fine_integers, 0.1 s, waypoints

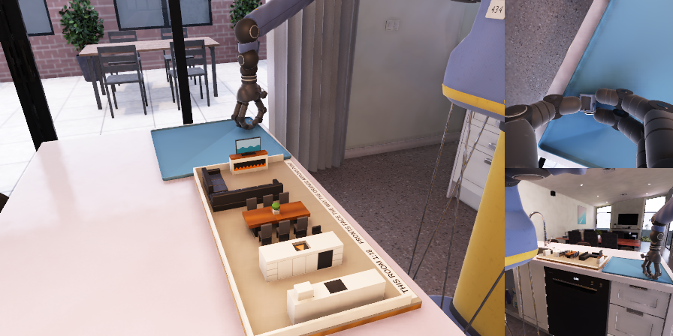R 612 -644 13, 0 -1 -100, 89 45 0, 18, tips 0 -22 159, 15 18 160, -15 18 160. Base. Camera 992 678 515, -25 -86 -45, -96 29 -3
61237,-64414,1303,16455,26703,-72,1754,0,-2204,15864,1517,1798,16010,-1517,1803,16005,0,0,0

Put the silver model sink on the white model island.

61282,-64354,3951,16381,26777,-39,272,0,-1761,15659,1517,1522,15902,-1517,1496,15895,2,-10,-7
